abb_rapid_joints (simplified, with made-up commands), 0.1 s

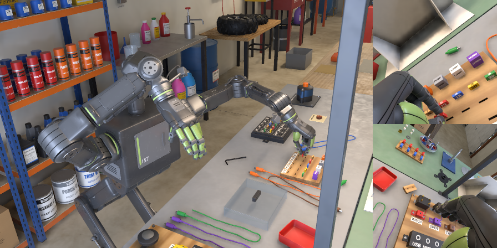R joints 136 38 -84 96 -81 101 -120, 421 -142 1184, 0 0 -100, 100 0 0, 96, tips 15 -12 123, 21 106 124, 4 106 125, -13 107 122, -28 104 102. L joints -44 98 51 109 70 -65 46, 477 444 916, 5 1 -100, -96 -27 -5, 0, tips 15 -39 124, 17 -54 125, 7 -44 65, -10 -41 58, -21 -40 53. Torso joints 289. Base. Camera 1055 -758 1676, -64 63 -44, 72 69 -5
T_ROB_R: MoveAbsJ [136.1,37.7,-84.1,96.5,-81.4,100.6,-120.0], v10, fine, tool0;
T_ROB_R: g_MoveTo 96.0;
T_ROB_R: Set_thumb [14.9,-12.0,123.1];
T_ROB_R: Set_index [21.1,105.6,124.2];
T_ROB_R: Set_middle [3.9,106.3,125.3];
T_ROB_R: Set_ring [-12.5,106.7,121.6];
T_ROB_R: Set_little [-28.1,104.3,102.2];
T_ROB_L: MoveAbsJ [-43.6,97.8,50.7,109.0,70.0,-65.1,46.1], v10, fine, tool0;
T_ROB_L: g_MoveTo 0.0;
T_ROB_L: Set_thumb [15.0,-38.9,123.6];
T_ROB_L: Set_index [17.2,-54.3,125.4];
T_ROB_L: Set_middle [6.7,-44.0,64.9];
T_ROB_L: Set_ring [-10.0,-41.1,57.6];
T_ROB_L: Set_little [-21.3,-40.2,52.6];
Set_torso [289.1];
Set_base [0.0,0.0,0.0];

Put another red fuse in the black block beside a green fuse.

T_ROB_R: MoveAbsJ [136.1,37.6,-84.1,96.5,-81.4,100.6,-119.9], v10, fine, tool0;
T_ROB_L: MoveAbsJ [-38.1,93.2,53.0,109.2,72.8,-71.7,39.5], v300, fine, tool0;
T_ROB_L: Set_thumb [16.0,-47.5,120.8];
T_ROB_L: Set_index [17.7,-45.5,122.1];
T_ROB_L: Set_middle [6.7,-45.0,63.4];
T_ROB_L: Set_ring [-10.1,-41.3,56.6];
T_ROB_L: Set_little [-21.0,-40.8,51.6];
